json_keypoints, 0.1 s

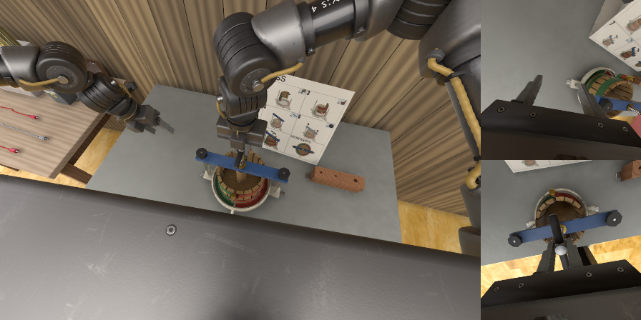R 374 52 1045, 1 0 -100, -10 -99 0, 22. L 444 345 973, 20 -28 -94, -3 -96 28, 70. Base. Camera 113 11 1497, 45 8 -89, 17 -99 0
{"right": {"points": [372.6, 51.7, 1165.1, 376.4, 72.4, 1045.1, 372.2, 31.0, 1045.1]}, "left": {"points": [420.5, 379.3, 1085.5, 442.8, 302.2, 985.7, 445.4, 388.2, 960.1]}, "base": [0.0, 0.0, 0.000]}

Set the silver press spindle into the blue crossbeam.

{"right": {"points": [373.0, 51.5, 1160.0, 375.8, 61.5, 1040.0, 373.7, 41.6, 1040.0]}, "left": {"points": [420.6, 378.9, 1085.6, 442.9, 301.8, 985.8, 445.5, 387.8, 960.3]}}
